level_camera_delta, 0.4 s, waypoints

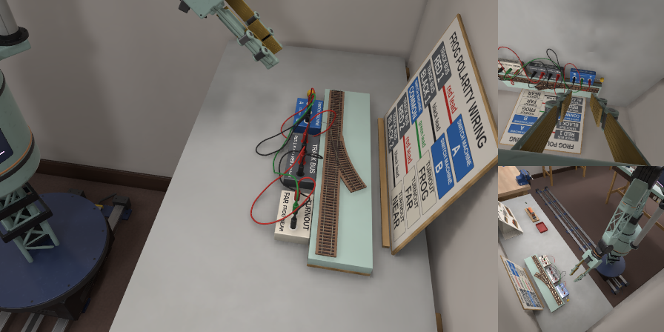R 50 541 881, 67 73 -13, 18 0 98, 50. Base. Camera 1595, 0 73 69, 100 0 0

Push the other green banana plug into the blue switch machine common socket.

done
